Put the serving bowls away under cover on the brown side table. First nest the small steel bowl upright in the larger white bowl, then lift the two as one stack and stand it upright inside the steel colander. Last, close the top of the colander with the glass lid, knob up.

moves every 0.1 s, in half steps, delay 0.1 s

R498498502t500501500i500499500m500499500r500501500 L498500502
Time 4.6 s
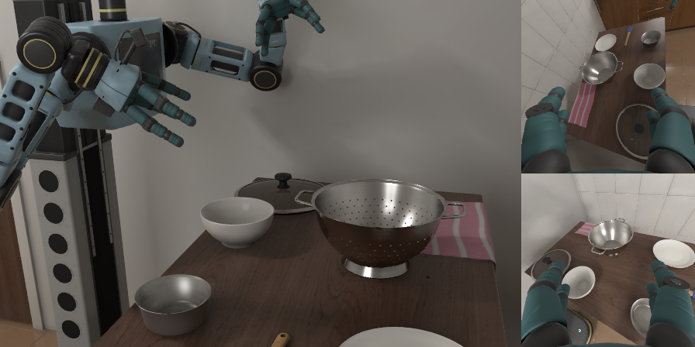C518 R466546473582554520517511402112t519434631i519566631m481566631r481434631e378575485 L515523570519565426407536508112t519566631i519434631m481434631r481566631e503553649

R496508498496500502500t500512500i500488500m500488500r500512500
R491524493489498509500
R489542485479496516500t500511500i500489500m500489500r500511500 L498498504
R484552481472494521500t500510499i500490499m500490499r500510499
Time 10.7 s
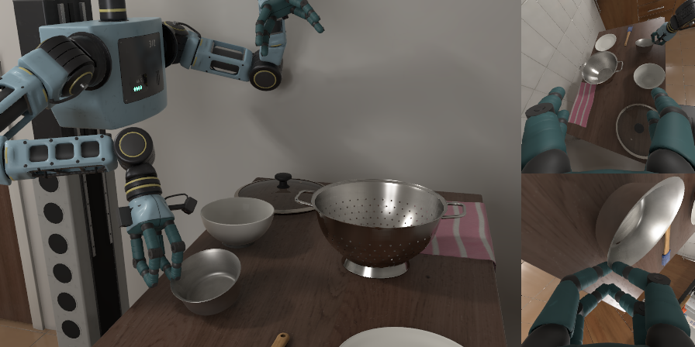C518 R457609458521582447554445437000t519500628i519513628m481505630r481495630e368561480 L515523570519565426407536508112t519566631i519434631m481434631r481566631e503553649

R510498517466500525500e591440438
R503500510470500523500e572490471
R503502510476500518500e551520491
R503504510485500513500e532526499
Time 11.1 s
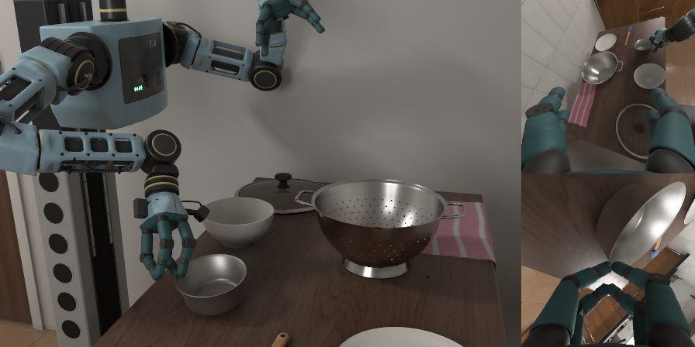C518 R458608460511571431562441449000t519500628i519513628m481505630r481495630e382552470 L515523570519565426407536508112t519566631i519434631m481434631r481566631e503553649

hold
hold
hold
hold
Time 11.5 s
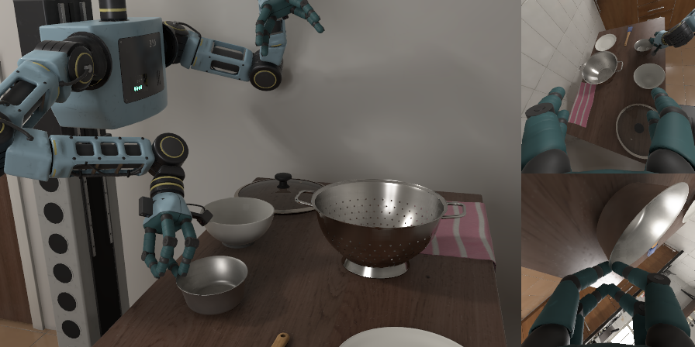C518 R459608461508568427564440452000t519500628i519513628m481505630r481495630e386554470 L515523570519565426407536508112t519566631i519434631m481434631r481566631e503553649

Rt500515491i500477488m500475483r500525483
R498502502t500501499i500498499m500497499r500503499
Rt500498500i500502500m500502500r500498500
Rt500496500i500504500m500504500r500496500e504496498
Rt500488501i500509501m500510500r500490500
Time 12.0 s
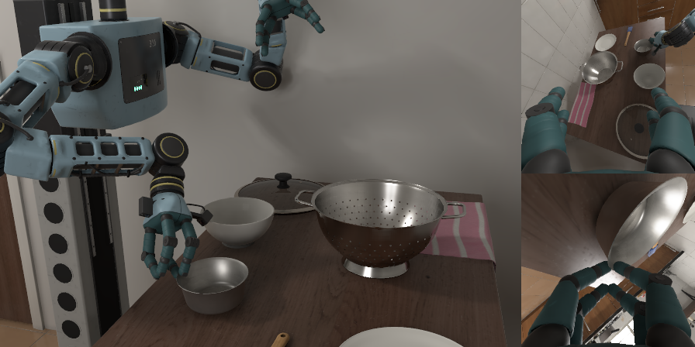C518 R459608461508568427565441452002t519497628i519515629m481507631r481493631e386554470 L515523570519565426407536508112t519566631i519434631m481434631r481566631e503553650

Rt500471501i500526501m500522500r500478500
Rt500471502i500535501m500525501r500475501
Ri500524501m500520500r500480500
Ri500507501
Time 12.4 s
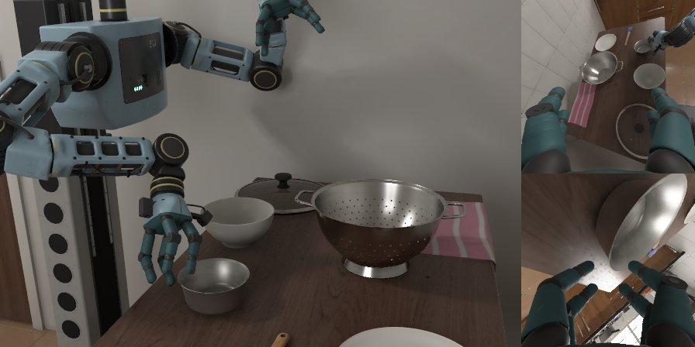C518 R459609461508569428565441451054t519470630i519540631m481527631r481473631e387554469 L515523570519565426407536508112t519566631i519434631m481434631r481566631e503553649

Ri500493501
Ri500489501
R498496502i500492500m500501500r500499500
R498494502
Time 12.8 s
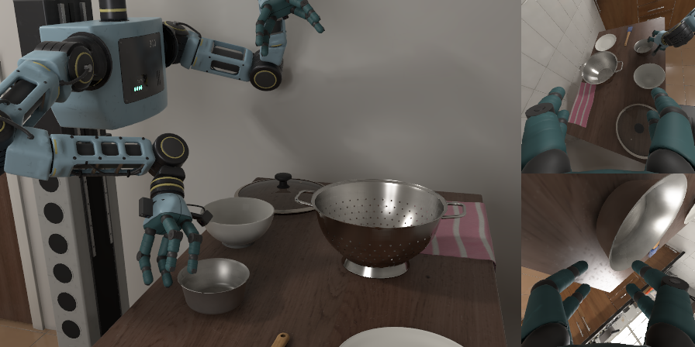C518 R459609461508569428565441451056t519466631i519538631m481534631r481466631e387554469 L515523570519565426407536508112t519566631i519434631m481434631r481566631e503553649

R498490502
R500482502502500500500
R500468502504500498500
R502456502511498493500
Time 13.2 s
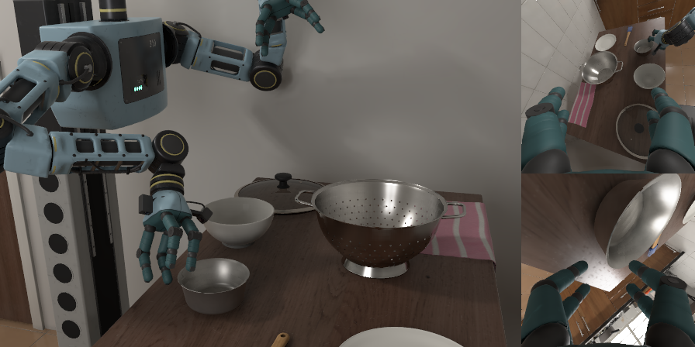C518 R459607461508569428565442451054t519466631i519536631m481535631r481465631e387553469 L515523570519565426407536508112t519566631i519434631m481434631r481566631e503553649

R507448505521496486500
R513450511530494481500e505328486
R520456518534492479500e504324500
R522464522538494476500
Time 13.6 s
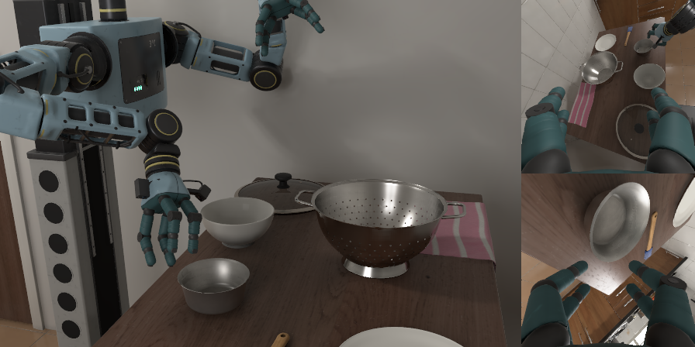C518 R461599462515576437562443446054t519466631i519536631m481535631r481465631e387535466 L515523570519565426407536508112t519566631i519434631m481434631r481566631e503553649

R526470526538494476500
R528478526536494479500
R526484524529494483500
R522490518521496486500
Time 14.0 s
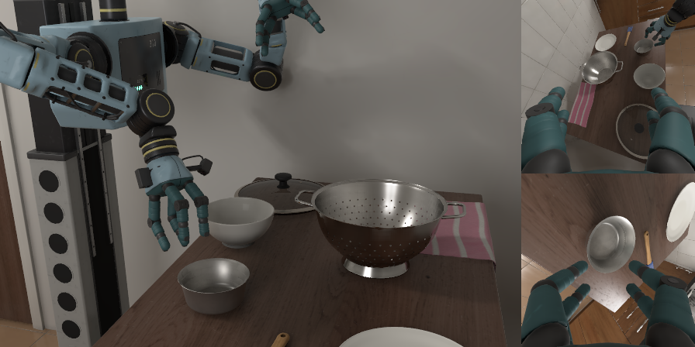C518 R466595466528585455557448436054t519466631i519536631m481535631r481465631e386514469 L515523570519565426407536508112t519566631i519434631m481434631r481566631e503553650

hold
hold
hold
hold
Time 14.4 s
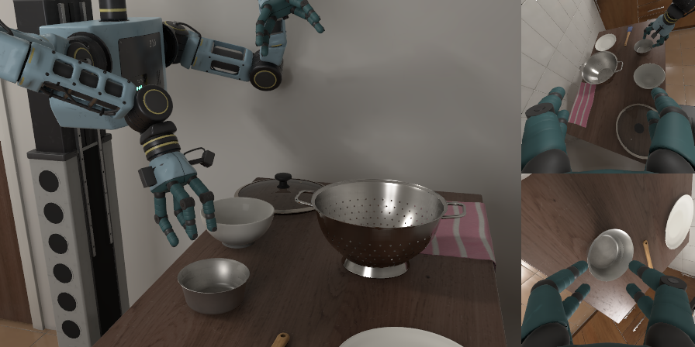C518 R468594468532586461555450433054t519466631i519536631m481535631r481465631e384512470 L515523570519565426407536508112t519566631i519434631m481434631r481566631e503553649

R503512506t499505500i500495500m500495500r500505500
R507526507
R507546509i500495500m500495500r500505500
R507556507t500504500i500495500m500495500r500505500
R503556506t500504500i500495500m500495500r500505500
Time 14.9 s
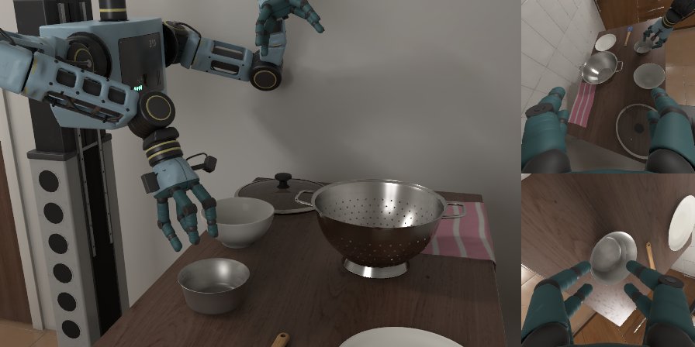C518 R469598469532586461555450433045t518470631i519532631m481531631r481469631e386517468 L515523570519565426407536508112t519566631i519434631m481434631r481566631e503553649

R503550506t500504501i500495500m500495500r500505500
R498540504498500498500t500504500i500495500m500495500r500505500
R498532504t500504500i500495500m500495500r500505500
R498518502t500505500i500495500m500495500r500505500
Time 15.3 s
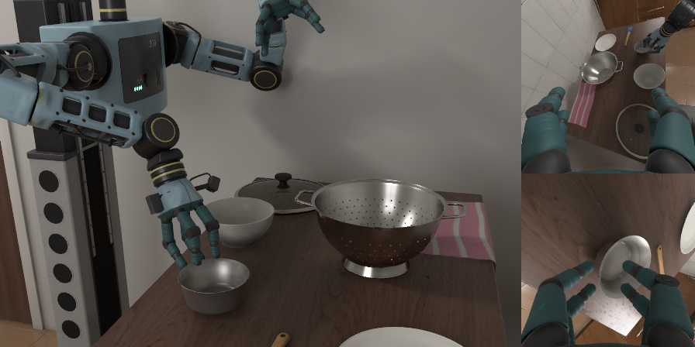C518 R470607469532586461555449433036t518474631i519526631m481525631r481475631e387528466 L515523570519565426407536508112t519566631i519434631m481434631r481566631e503553649

Rt500505500i500495500m500495500r500505500
Rt500504500i500495500m500495500r500505500
Rt500505500i500495500m500495500r500505500
Rt500505500i500495500m500495500r500505500
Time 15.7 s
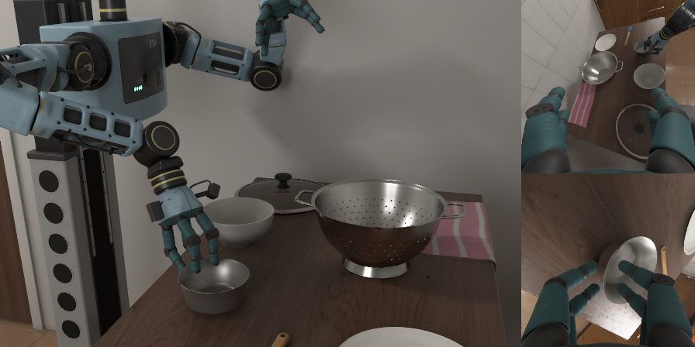C518 R470610470533586461555449434025t518480631i519521631m481520631r481480631e387531466 L515523570519565426407536508112t519566631i519434631m481434631r481566631e503553649

Ri500495500m500495500r500505500
Rt500505500i500495500m500495500r500505500
Rt500505500i500495500m500495500r500505500
Ri500495500m500495500r500505500
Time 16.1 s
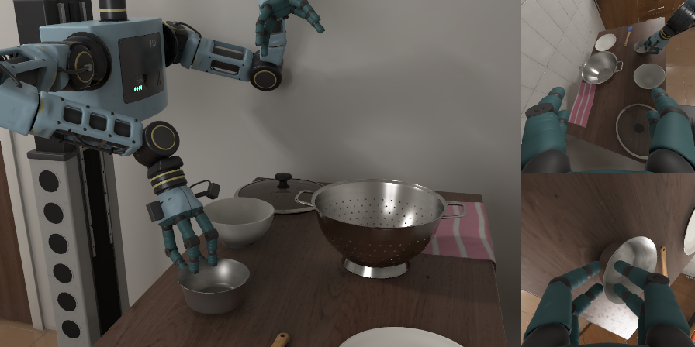C518 R470610470533586461555449434014t518485631i519515631m481514631r481486631e387531466 L515523570519565426407536508112t519566631i519434631m481434631r481566631e503553649

Rt500505500i500495500m500495500r500505500
Rt500505500i500495500m500495500r500505500
Rt500505500i500495500m500495500r500505500
Rt500501500i500499500m500499500r500501500
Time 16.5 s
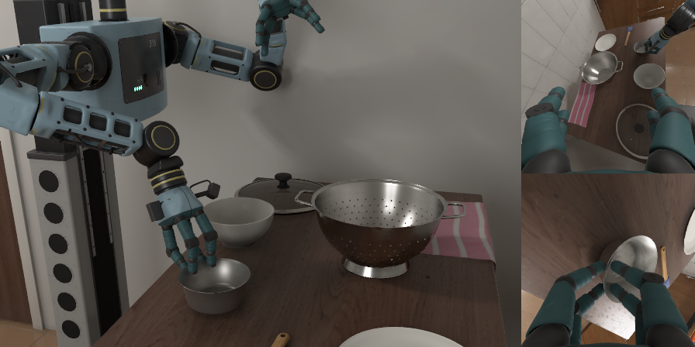C518 R470609469533586461555449434004t518491631i519511631m481509631r481490631e387531466 L515523570519565426407536508112t519566631i519434631m481434631r481566631e503553649

Rt500511494i500480490m500481490r500519490
Rt500522485i500465475m500466475r500534475
Rt500530478i500457461m500458461r500543461
Rt500528480i500459463m500459463r500541464
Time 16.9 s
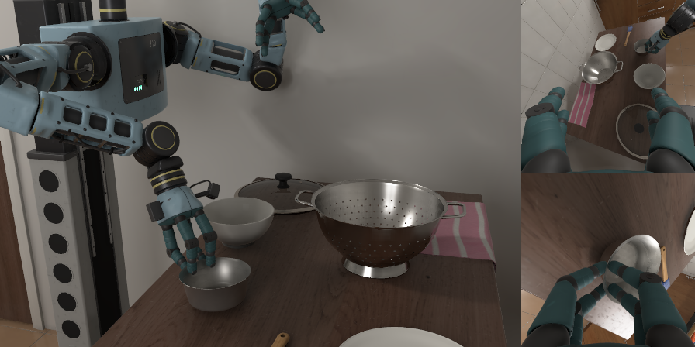C518 R470610469533586461555449434000t518494629i519507631m481507630r481494630e387531466 L515523570519565426407536508112t519566631i519434631m481434631r481566631e503553649

R498494502m500459463r500540465
R498478502
R498456502
R499426508500502500500
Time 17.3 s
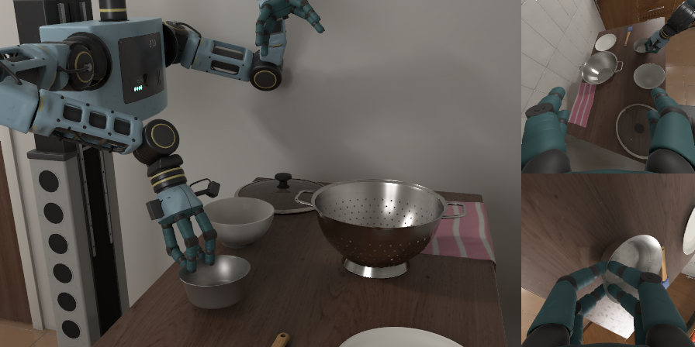C518 R470608469533586461555449434000t519494629i519507630m481507630r481494630e387530466 L515523570519565426407536508112t519566631i519434631m481434631r481566631e503553649

R501402516502502502500
R511390535502504504500
R521392550504506504500
R524416562504506504500e527688492
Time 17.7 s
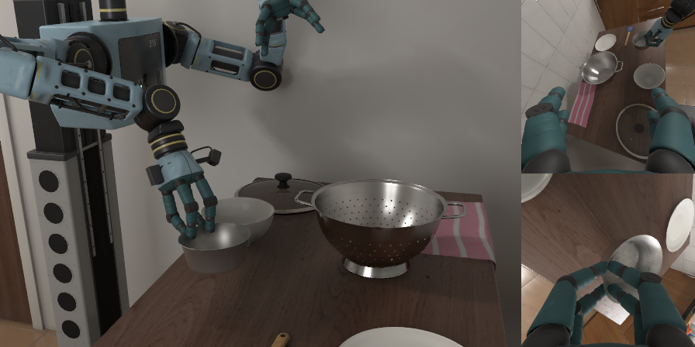C518 R471592473531587461554450432000t519494629i519507630m481507630r481494630e386520467 L515523570519565426407536508112t519566631i519434631m481434631r481566631e503553649

R524444562506506503500
R524466566504506504500
R525476580504504504500e604618521
R527482604504506504500e622570521
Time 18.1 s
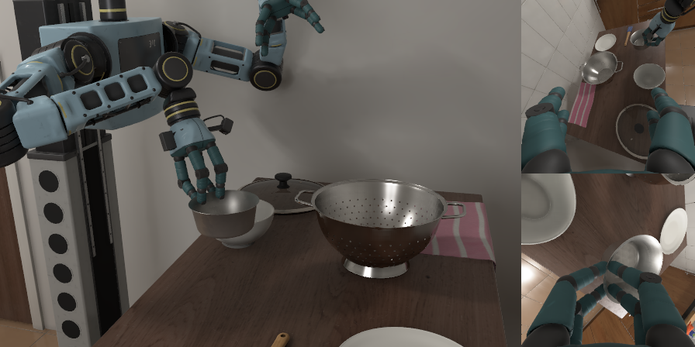C518 R475582483528589463553454429000t519494629i519507630m481507630r481494630e393549467 L515523569519565426407536508112t519566631i519434631m481434631r481566631e503553649

R525484624504506504500e630520516
R518488635507506505500e631474510
R508492632507506505500e623444511
R497498623507506505500t500526482m500459462e610436514
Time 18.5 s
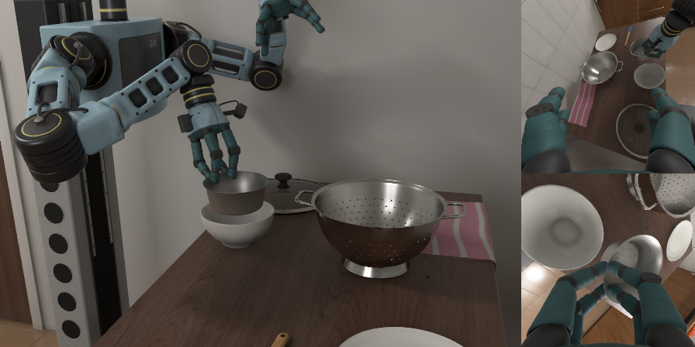C518 R479580504524590465551457426000t519494629i519507630m481507630r481494630e414556470 L515523570519565426407536508112t519566631i519434631m481434631r481566631e503553650

R492502607506506503500e592446520
R492508591e579466529
R494514571504504502500e561480527
R498520548504502502500e538492519
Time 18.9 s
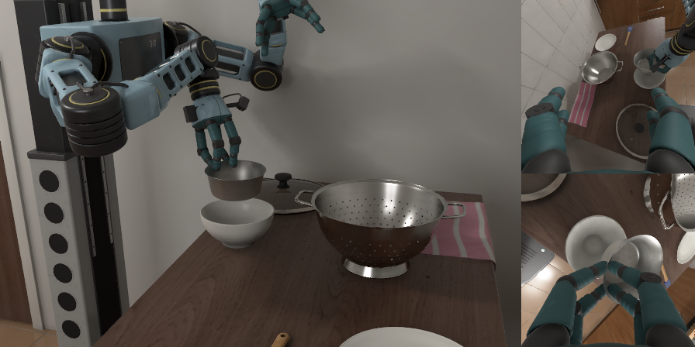C518 R479581522522592466550460423000t519494629i519507630m481507630r481494630e431547473 L515523570519565426407536508112t519566631i519434631m481434631r481566631e503553649

R499520528504502502500e519494510
R499514514
hold
hold
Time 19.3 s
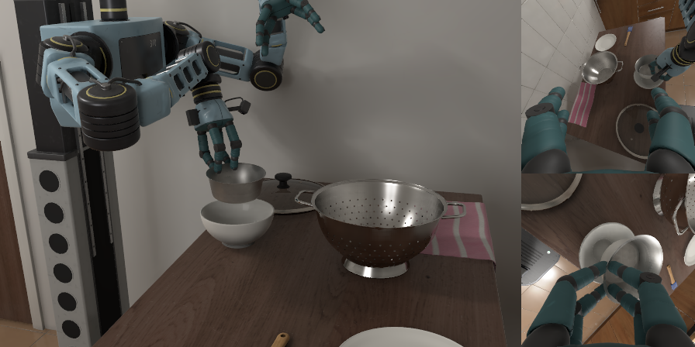C518 R479584526520592467549461422000t519494629i519507630m481507630r481494630e437546476 L515523570519565426407536508112t519566631i519434631m481434631r481566631e503553650

hold
R500516500e495496494
R500534498502500502500e493490495
R500556498e493484493
R500566498504498502500e489492493
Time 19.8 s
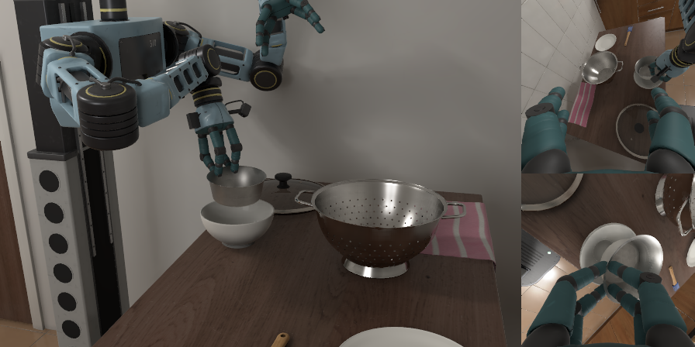C518 R479587526520593468549462422000t519494629i519507630m481507630r481494630e436545475 L515523570519565426407536508112t519566631i519434631m481434631r481566631e503553650

R500566498504498502500
R498558500504498502500
R498544500
R498532502
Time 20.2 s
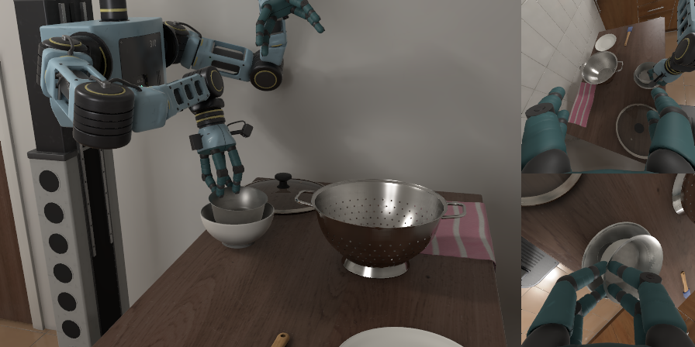C518 R479598526519593470550464421000t519494629i519507630m481507630r481494630e435545475 L515523570519565426407536508112t519566631i519434631m481434631r481566631e503553649

R498516500
Rt499526483m500459461
hold
hold
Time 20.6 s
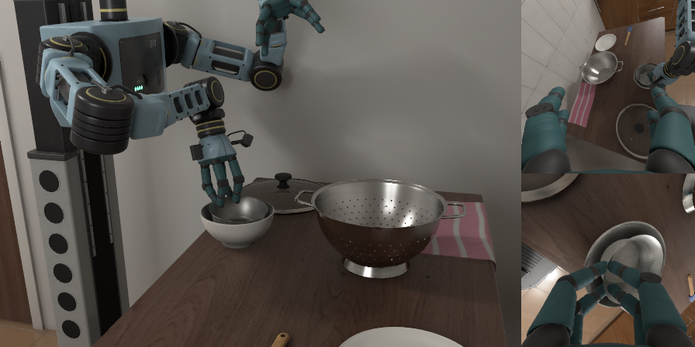C518 R479602526519594470551465421000t519494629i519507630m481507630r481494630e434547475 L515523570519565426407536508112t519566631i519434631m481434631r481566631e503553649

Rt500514493i500476485m500475484r500523486
Rt501500500i500499500m500500501r500501500
Rt500498500i500502500m500502500r500498500
R498500502500500500500t500496500i500504500m500504500r500496500
Rt500492500i500508500m500509499r500491500
Rt500490501i500509500m500510499r500490500
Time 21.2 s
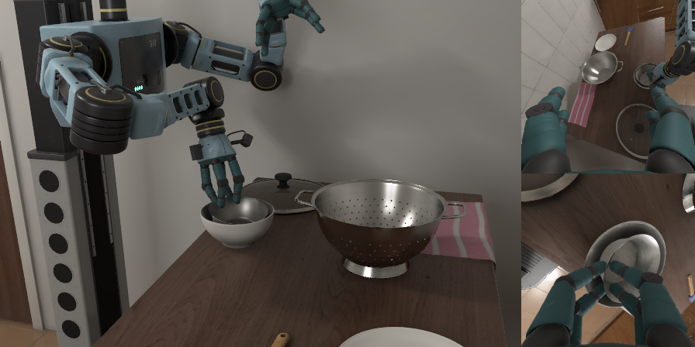C518 R479602526519594470551465421003t519491630i519510631m481510631r481491631e434547475 L515523570519565426407536508112t519566631i519434631m481434631r481566631e503553649

Ri500507500m500507500
hold
R498498502t500497501i500501500r500497501
R496494504t500497501r500497501
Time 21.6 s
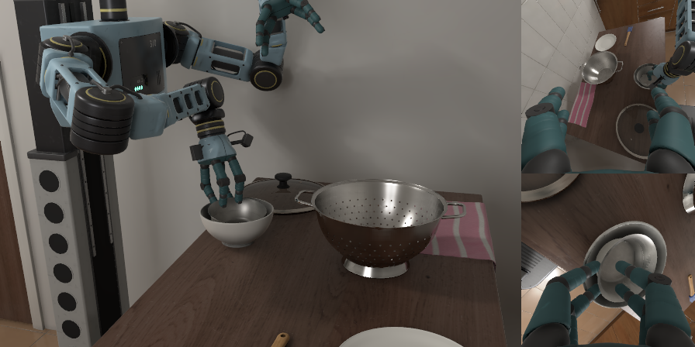C518 R479602526519594471551465421019t519483630i519518631m481518631r481483630e434547475 L515523570519565426407536508112t519566631i519434631m481434631r481566631e503553649

R495490509
R491486511
R491476513
R491464513498500498500t499498500
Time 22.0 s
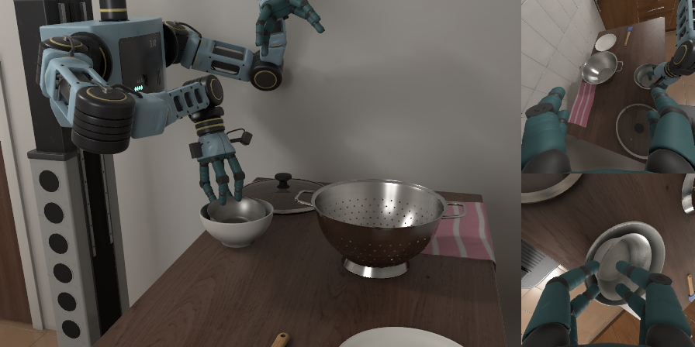C518 R479601527519594470551465421020t519482631i519518631m481518631r481482631e435547475 L515523570519565426407536508112t519566631i519434631m481434631r481566631e503553650

R495452509491500495500t499500500r500500501e523464506
R500448498483500489500t500501500r500501500e527452508
R507456487479502488500t500502500e527448510
R510470481481502488500e517462509
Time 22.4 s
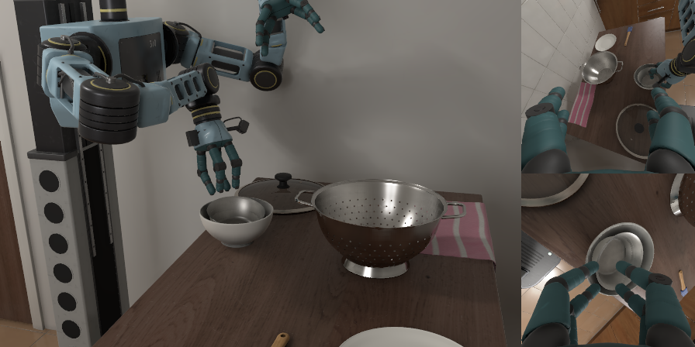C518 R478594528522592467550460423021t518481631i519518631m481518631r481481632e438542476 L515523570519565426407536508112t519566631i519434631m481434631r481566631e503553649

R511484483485502491500e510472503
hold
R502496496
hold
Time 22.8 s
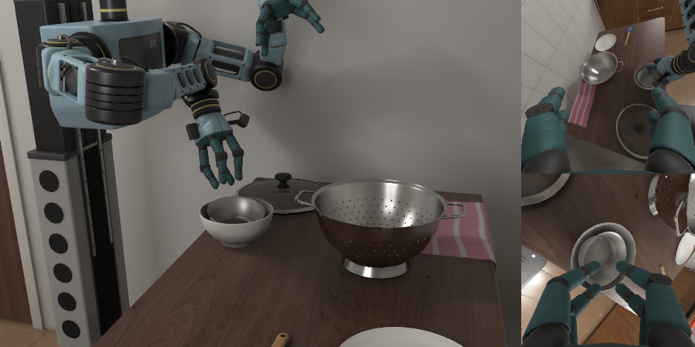C518 R480590525526587458546451427020t518482631i519518631m481518631r481482631e440536477 L515523570519565426407536508112t519566631i519434631m481434631r481566631e503553649

hold
hold
R498500500t500481500i500485496m500485496r500486501
Rt500468501i500482493m500482493r500480502
Rt500464500i500482492m500482492r500480502
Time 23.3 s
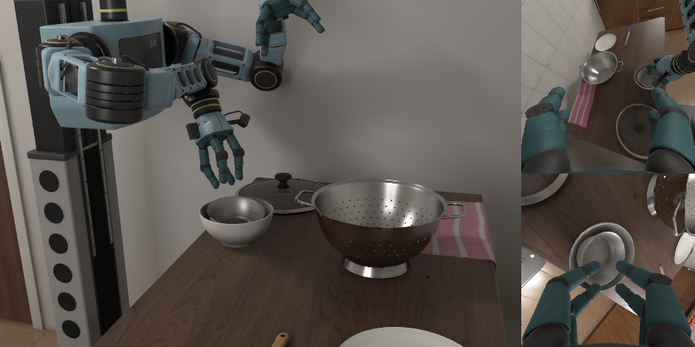C518 R480590525526587458546450427021t518479631i519516631m481516630r481480631e440536477 L515523570519565426407536508112t519566631i519434631m481434631r481566631e503553649

Rt500475499i500483491m500483491r500480500
Rt500484499i500484490m500484490r500480499
Ri500487490m500487490r500483498
Ri500491491m500491491r500487498
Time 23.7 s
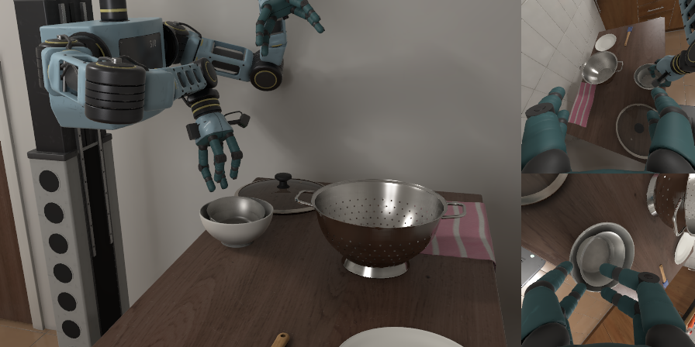C518 R480590525526587458546450427036t518443632i519495621m481495621r481456633e440536477 L515523570519565426407536508112t519566631i519434631m481434631r481566631e503553649

Ri500495493m500495493r500490499
Ri500496493m500496493r500492499
Ri500497494m500497494
Ri500497494m500497494r500497500
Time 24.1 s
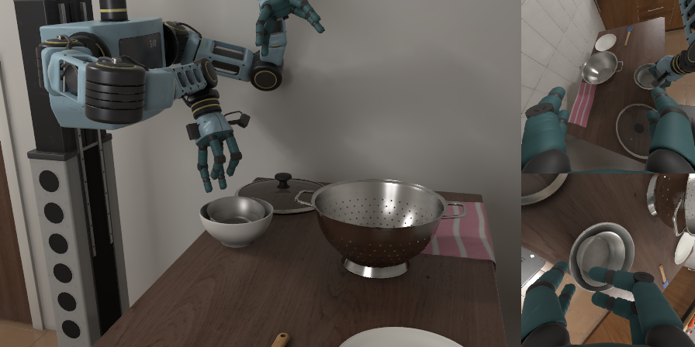C518 R480590525526587458546450427031t518438632i519486612m481486611r481442631e440536477 L515523570519565426407536508112t519566631i519434631m481434631r481566631e503553649

Ri500498494m500498494
Ri500499494m500498494
R498502500i500499496m500499496
R498514500e500496498
R498530498e502490500
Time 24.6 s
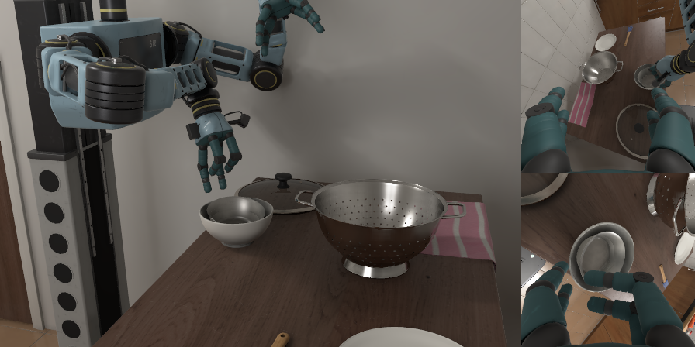C518 R480590525526587458546450427028t518438632i519483603m481483603r481438631e440536477 L515523570519565426407536508112t519566631i519434631m481434631r481566631e503553649

R500548496
R501560494
R501562494502498500500
R500556496
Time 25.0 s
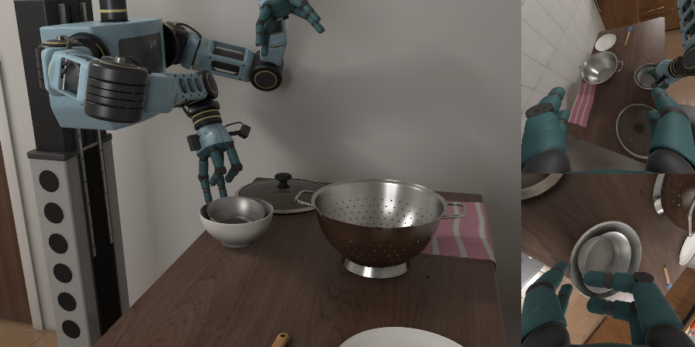C518 R480597524526587458546450427028t518438632i519483603m481482602r481438631e440536477 L515523570519565426407536508112t519566631i519434631m481434631r481566631e503553649

R500544498
R498532498t501500500
R500518498
hold
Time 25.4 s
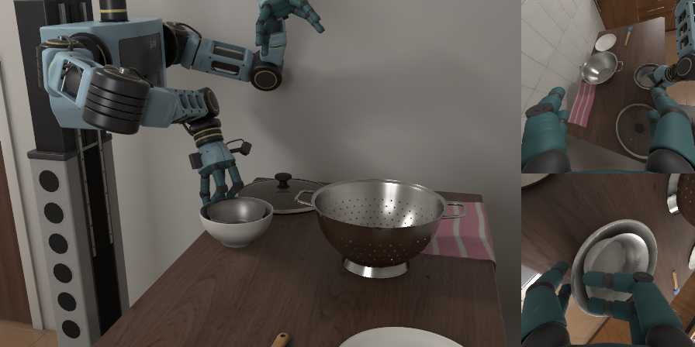C518 R481606523527587458547451427028t518438632i519482602m481482602r481438631e440540477 L515523570519565426407536508112t519566631i519434631m481434631r481566631e503553649

R498502500
hold
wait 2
Rt499506500r500505500
Rt499518501r500513502
